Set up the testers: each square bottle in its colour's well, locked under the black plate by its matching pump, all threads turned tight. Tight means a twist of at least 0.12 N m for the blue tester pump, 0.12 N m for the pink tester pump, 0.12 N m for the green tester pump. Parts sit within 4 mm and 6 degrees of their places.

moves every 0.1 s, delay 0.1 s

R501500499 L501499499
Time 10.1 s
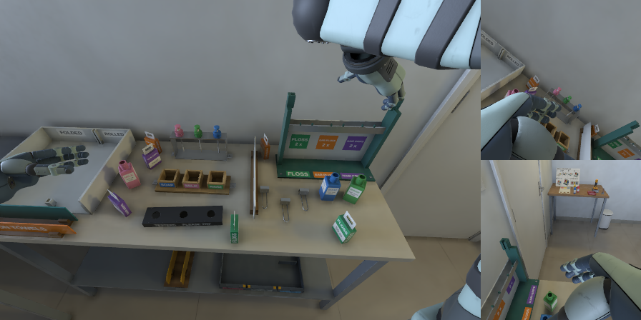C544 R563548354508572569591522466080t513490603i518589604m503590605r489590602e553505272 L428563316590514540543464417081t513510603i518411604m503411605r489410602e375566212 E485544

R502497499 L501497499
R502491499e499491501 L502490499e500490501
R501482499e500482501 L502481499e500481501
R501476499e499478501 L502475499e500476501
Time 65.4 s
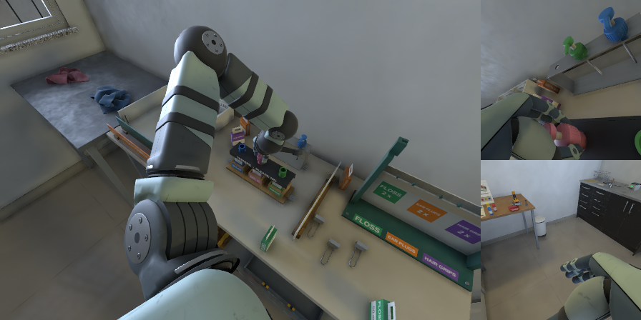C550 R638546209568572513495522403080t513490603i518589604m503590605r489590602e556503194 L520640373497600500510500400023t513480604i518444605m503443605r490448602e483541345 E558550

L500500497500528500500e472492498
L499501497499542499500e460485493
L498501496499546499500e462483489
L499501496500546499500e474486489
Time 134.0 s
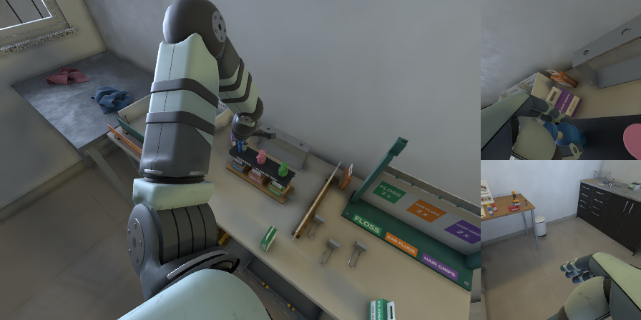C550 R638546209568572513495522403080t513490603i518589604m503590605r489590602e556503195 L503639387498600497509498400024t513480604i517444605m503443604r490448602e483530339 E558550

L499499499m500506498
hold
hold
hold
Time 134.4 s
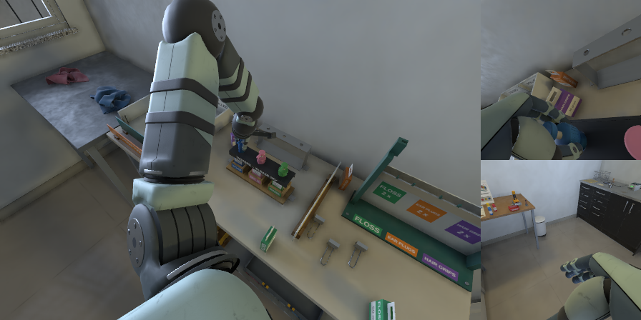C550 R638546209568572513495522403080t513490603i518589604m503590605r489590602e556503194 L503638387497600497509497400023t513479604i517443605m503442605r490448602e483529338 E558550

hold
L499500498
L499499498499500498500
L499499497499500496500
L498501498499500497500
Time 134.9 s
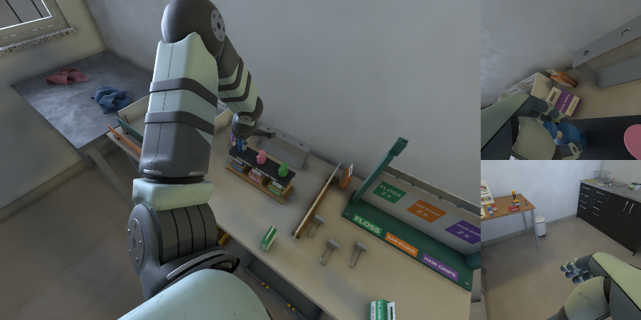C550 R638546209568572513495522403080t513490603i518589604m503590605r489590602e556503194 L502638387499600496509496401023t513478604i517443605m503442605r490448602e480529338 E558550

L498503498
L499505498
L500506498
hold
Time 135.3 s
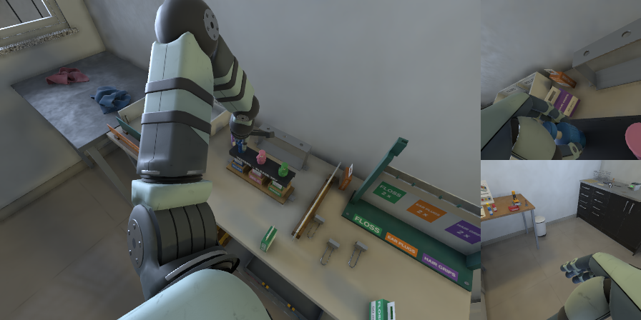C550 R638546209568572513495522403080t513490603i518589604m503590605r489590602e556503195 L503639387501600496509496400023t513479604i517443605m503442604r490448602e481530339 E558550

L499500500500500500500
L499500499
L499501499499500500500
hold
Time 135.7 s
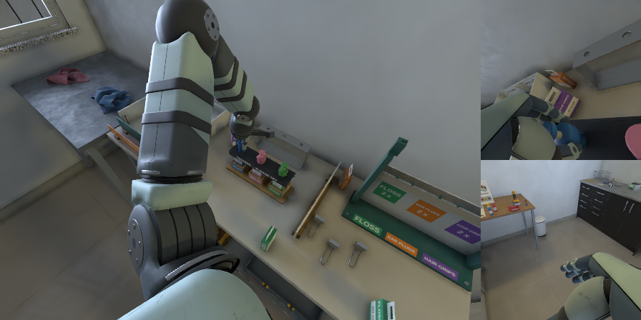C550 R638546209568572513495522403080t513490603i518589604m503590605r489590602e556503194 L503639387501600497509497400023t513479604i517443605m503442604r490448602e480529338 E558550

hold
hold
L499494498
L499487498
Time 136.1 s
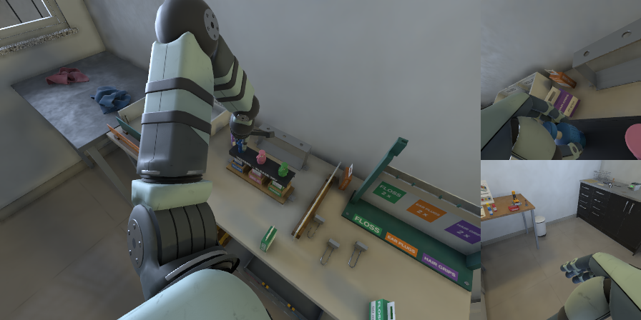C550 R638546209568572513495522403080t513490603i518589604m503590605r489590602e556503194 L502638386501600496509496401023t513478604i517443605m503442605r490448602e480529338 E558550

L499483499t500484495i500510497
L499484498t500487497i500508498m501506499
L499489498
L500495499
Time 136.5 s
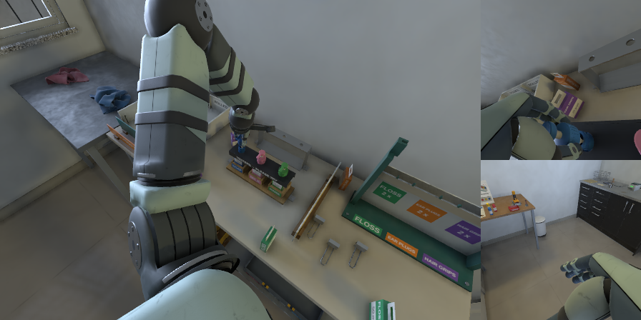C550 R638546209568572513495522403080t513490603i518589604m503590605r489590602e556503194 L502632386501600496509496401024t513479604i518443605m503442605r490448602e479525335 E558550

hold
hold
hold
hold
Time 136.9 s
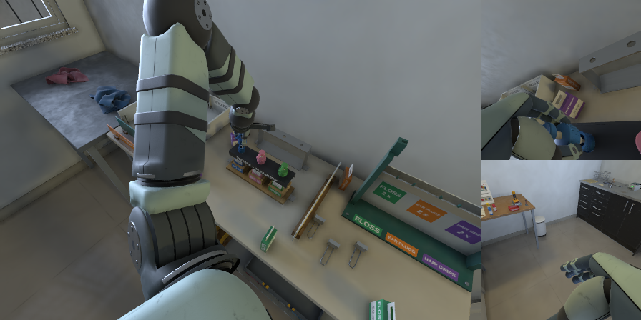C550 R638546209568572513495522403080t513490603i518589604m503590605r489590602e556503194 L502632386501600496509495401024t512479604i518443605m503442605r490448602e478525334 E558550

L500500498500500501500
L500502498500500502500
L500504499500500503500
L500505499
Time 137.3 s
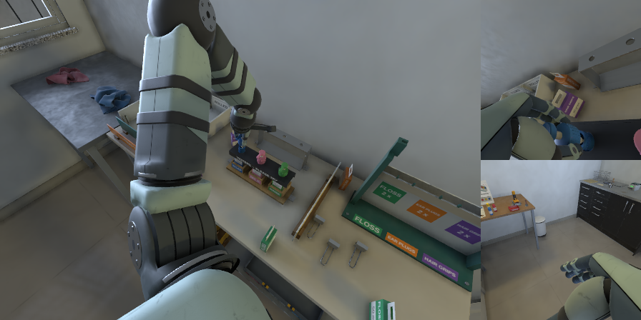C550 R638546209568572513495522403080t513490603i518589604m503590605r489590602e556503194 L503633386499600495509495401024t512479604i518443605m503442605r490448602e480525335 E558550

L500505499501500502500
L500504499
L499504498
L499504498
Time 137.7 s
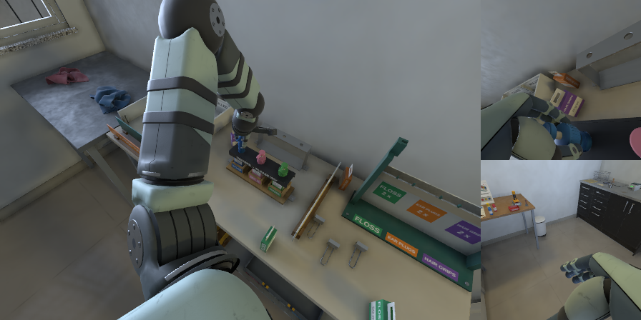C550 R638546209568572513495522403080t513490603i518589604m503590605r489590602e556503194 L502636386497600496510496401024t512479604i518443605m503442605r490448602e483527336 E558550

L500504499
L500505499
L500505499
L500504499
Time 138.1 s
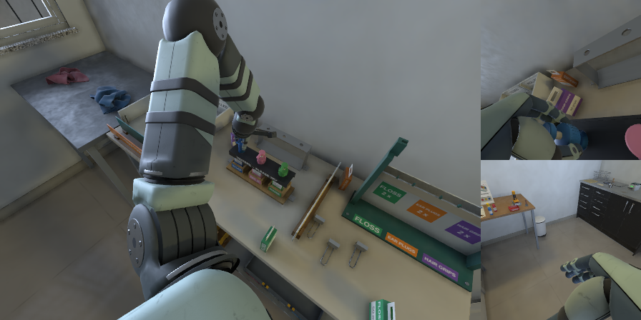C550 R638546209568572513495522403080t513490603i518589604m503590605r489590602e556503194 L503638386497600496510496401024t512479604i518443605m503442605r490448602e484529337 E558550

L499504498
L499505498t502485496m500506498
L499505498t502482495i499509498m500507498
L499499499t502479493i499510497
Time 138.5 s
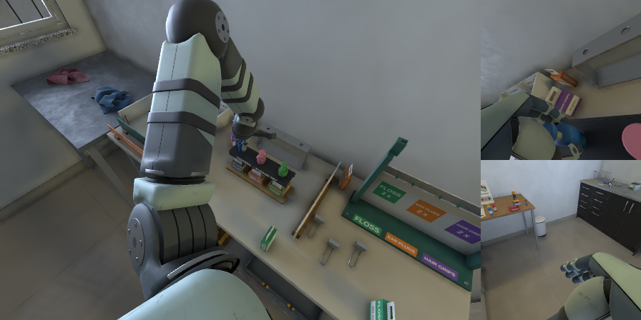C550 R638546209568572513495522403080t513490603i518589604m503590605r489590602e556503195 L503639387497600497510497400024t513479604i518444605m503442605r490448602e484530338 E558550

Lm501507498
Li500511497
hold
hold
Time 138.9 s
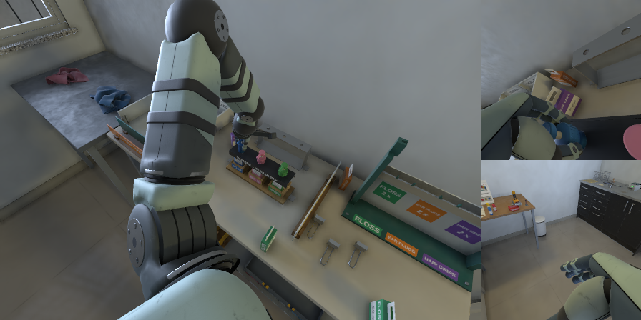C550 R638546209568572513495522403080t513490603i518589604m503590605r489590602e556503194 L503638387497600496510497401023t513478604i518443605m504442605r490448602e484529338 E558550

hold
L499500499499500499500
L499500498499500498500
L499500498498500498500
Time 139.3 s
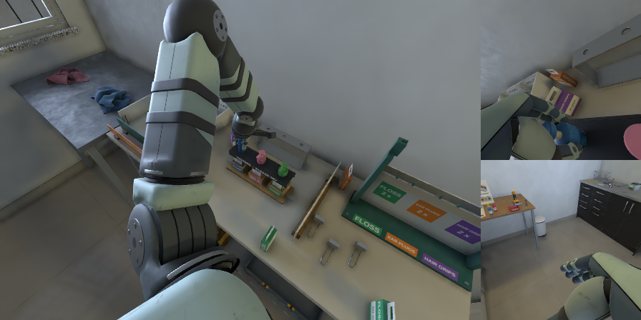C550 R638546209568572513495522403080t513490603i518589604m503590605r489590602e556503194 L502638387498600496509496401023t513478604i518443605m504442605r490448602e483529338 E558550

L499501498
L499504499
L500505498
L499506498
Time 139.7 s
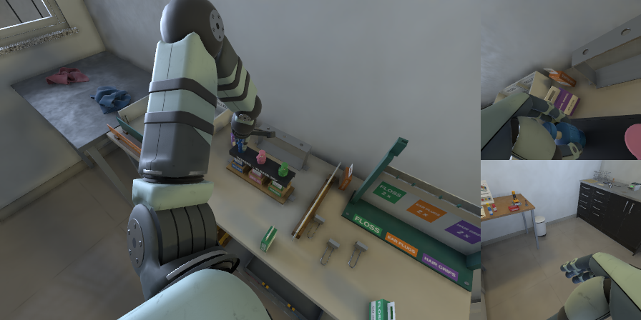C550 R638546209568572513495522403080t513490603i518589604m503590605r489590602e556503194 L503639387499600495509495401023t513479604i518444605m504442605r490448602e482529338 E558550

hold
hold
L499500499500500500500
hold
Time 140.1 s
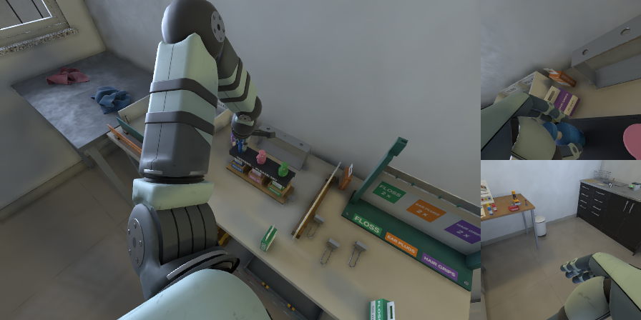C550 R638546209568572513495522403080t513490603i518589604m503590605r489590602e556503195 L503639387499600496509496401023t513479604i518444605m504442605r490448602e482529338 E558550

hold
L499501499499500500500
hold
hold
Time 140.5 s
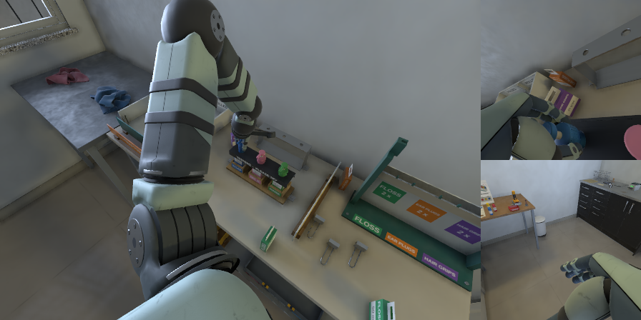C550 R638546209568572513495522403080t513490603i518589604m503590605r489590602e556503195 L503639387499600495509495401023t513479604i518444605m504442605r490448602e482529338 E558550

L499494498
L499488498
L499483498t502484496i499509498
L499483498t502487497i499507498m500507498
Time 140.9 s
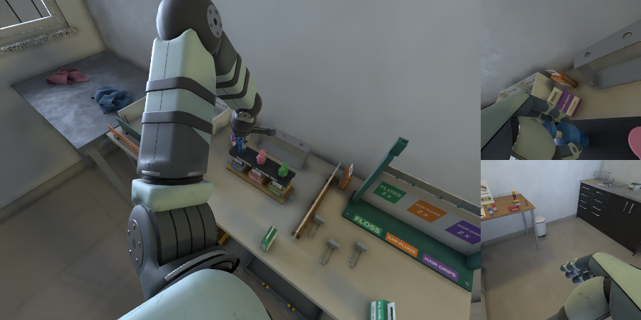C550 R638546209568572513495522403080t513490603i518589604m503590605r489590602e556503194 L502635386499600495509495401023t513478604i518443605m504442605r490448602e481526335 E558550

L499489498
Li499508498m500506498
L500499499t500486496
hold
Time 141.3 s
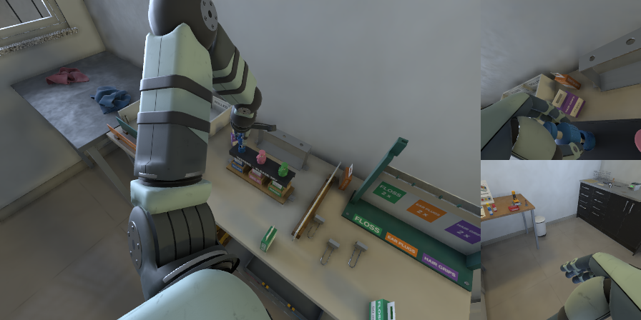C550 R638546209568572513495522403080t513490603i518589604m503590605r489590602e556503194 L502632387499600495509495401024t514479604i518443605m503442605r490448602e480525334 E558550

hold
L499501499
L498503499
L498504500
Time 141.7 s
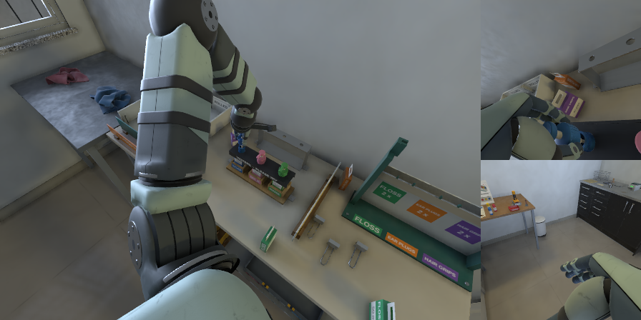C550 R638546209568572513495522403080t513490603i518589604m503590605r489590602e556503194 L502633387499600495509495401024t514479604i518443605m503442605r490448602e480525335 E558550

L499505500
L500505499
L500504499
L499504499
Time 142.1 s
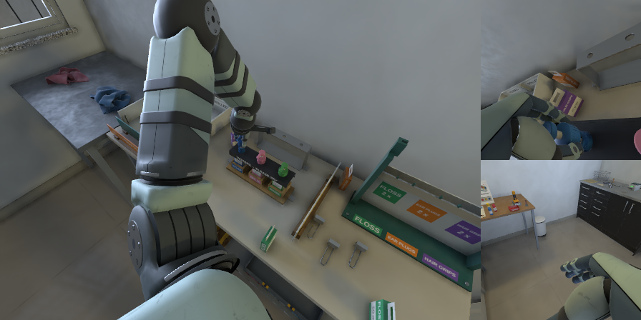C550 R638546209568572513495522403080t513490603i518589604m503590605r489590602e556503194 L502635387499600495509495401024t514479604i518443605m503442605r490448602e481527336 E558550

L499504498
L500504498
L500505499
L500505499
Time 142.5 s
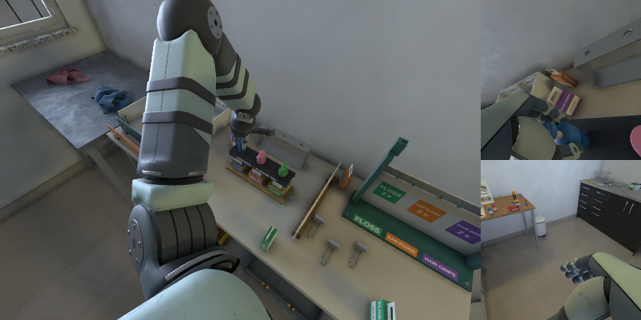C550 R638546209568572513495522403080t513490603i518589604m503590605r489590602e556503194 L502638387499600495509495401024t514479604i518443605m503442605r490448602e482528337 E558550

L500504499t499486496
L500504499
L499504498
hold
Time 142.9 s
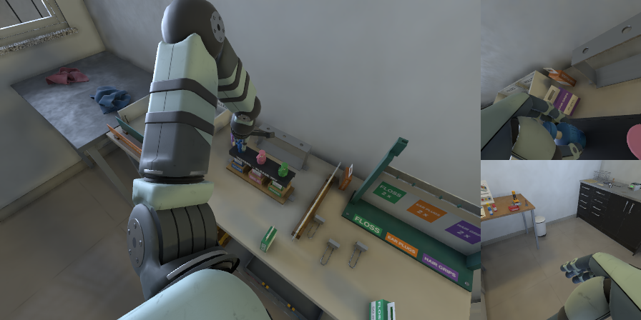C550 R638546209568572513495522403080t513490603i518589604m503590605r489590602e556503194 L502640387499600495509495401024t513479604i518443605m503442605r490448602e482530338 E558550

hold
hold
L500500498499522500500
L500500497499543499500
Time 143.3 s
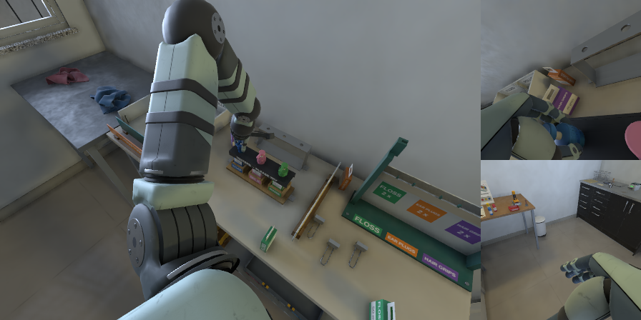C550 R638546209568572513495522403080t513490603i518589604m503590605r489590602e556503194 L502640387499600495506495400024t513479604i518443605m503442605r490448602e482530338 E558550

L499500496500552499500m501507497
L499501496500555499500t501483495i500509497e476506503
L499500497500556499500t501481494i500511497m501508497e489510506
L499500497500556500500t501480494
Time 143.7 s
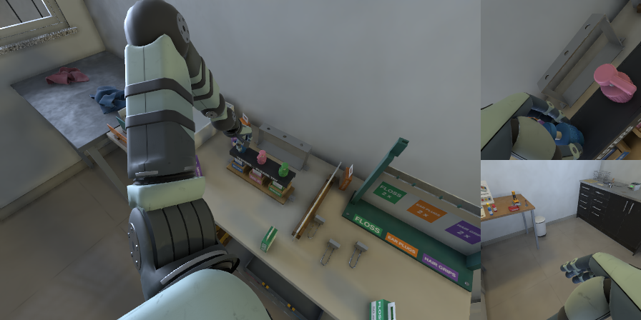C550 R638546209568572513495522403080t513490603i518589604m503590605r489590602e557503194 L502641386496600497435495424024t513479604i518443605m504442605r490448602e469531339 E558550

L499500497500556500500
L498500497500555499500
L497500498500555499500
L497500498500556500500e504529514
